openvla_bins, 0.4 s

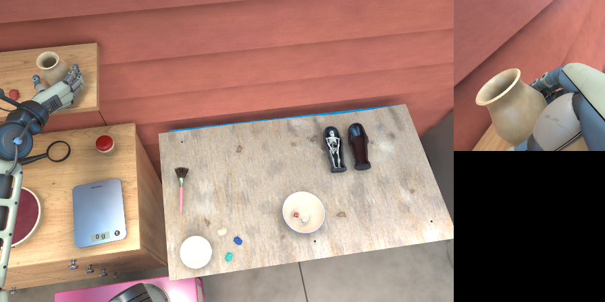R -408 -184 842, -31 -69 66, 95 -28 16, 78, tips 13 -6 104, 17 86 105, 3 85 106, -11 83 103, -23 81 90. Camera 2026, 2 -40 -92

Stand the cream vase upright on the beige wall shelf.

131 137 123 128 128 128 255 128 123 127 128 132 127 128 133 128 128 134 128 128 133 125
